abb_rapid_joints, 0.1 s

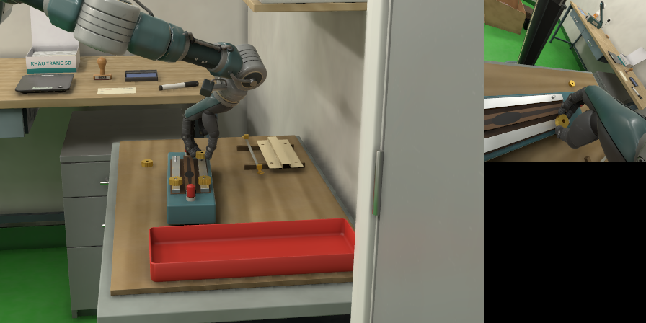R joints 71 36 -95 67 118 -82 -114, 508 -149 85, 0 0 -100, -73 68 0, 18, tips 15 30 124, 24 62 125, 6 63 125, -10 42 57, -22 42 51. Torso joints 792. Base. Camera 415 -1785 623, 10 94 -32, 99 -11 0
MoveAbsJ [71.0,36.4,-94.8,67.0,117.7,-81.8,-113.7], vmax, fine, tool0;
g_MoveTo 17.9;
Set_thumb [15.2,29.8,124.0];
Set_index [24.0,62.0,124.5];
Set_middle [6.4,63.4,124.7];
Set_ring [-10.0,41.6,56.6];
Set_little [-21.8,41.7,51.5];
Set_torso [792.1];
Set_base [0.0,0.0,0.0];

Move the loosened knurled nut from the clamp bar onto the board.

MoveAbsJ [71.8,37.1,-94.4,68.2,117.7,-82.5,-112.8], vmax, fine, tool0;
g_MoveTo 2.9;
Set_thumb [16.0,42.0,120.4];
Set_index [23.0,58.3,123.7];
Set_middle [6.2,59.2,122.9];
Set_ring [-10.0,41.7,56.5];
Set_little [-21.3,41.3,51.6];
Set_base [-0.1,-0.1,0.0];
